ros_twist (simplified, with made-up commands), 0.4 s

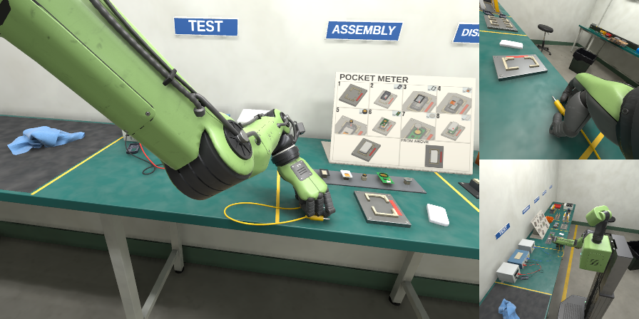R 376 -566 -4, 16 -21 -97, -79 -61 0, 17, tips 17 25 106, 17 69 107, 6 43 74, -10 40 66. Base. Camera -139 -449 367, 89 11 -44, 13 -99 3

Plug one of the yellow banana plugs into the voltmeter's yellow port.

twist: {linear: {x: 0.000, y: 0.001, z: 0.007}, angular: {x: 0.00, y: 0.00, z: 0.00}}
gripper: {position: 0.009}
thumb: {thumb_x: 0.000, thumb_y: 0.010, thumb_z: 0.000}
index: {index_x: 0.002, index_y: -0.017, index_z: 0.000}
middle: {middle_x: 0.000, middle_y: 0.000, middle_z: 0.000}
ring: {ring_x: 0.000, ring_y: 0.000, ring_z: 0.000}
cmd_vel: {linear: {x: 0.000, y: 0.000}, angular: {z: 0.000}}
